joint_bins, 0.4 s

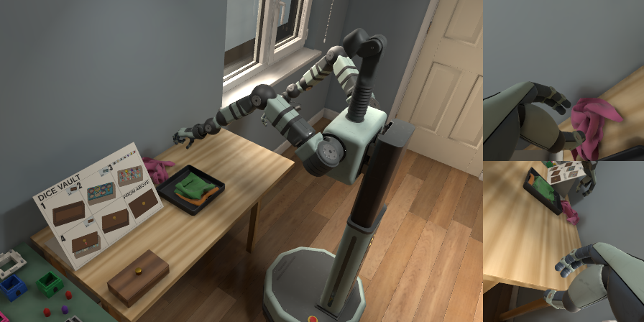R joints 125 30 -4 96 -35 -19 -73, 520 -229 123, 6 14 -99, 51 85 15, 29, tips 12 18 104, 20 60 105, 5 60 105, -8 34 56. L joints 122 -5 -1 82 13 11 18, 689 233 167, 27 8 -96, -92 -27 -28, 37, tips 13 -15 104, 20 -64 105, 5 -64 105, -8 -34 55. Torso joints 736. Base. Camera -263 1276 1194, 41 -67 -62, -82 -57 8

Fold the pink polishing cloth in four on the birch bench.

128 128 128 129 128 128 128 95 128 128 128 128 128 128 128 128 128 128 128 128 94 120 129 61 148 95 136 117 128 128 128 128 128 128 128 128 128 128 128 128 128 128 128 128
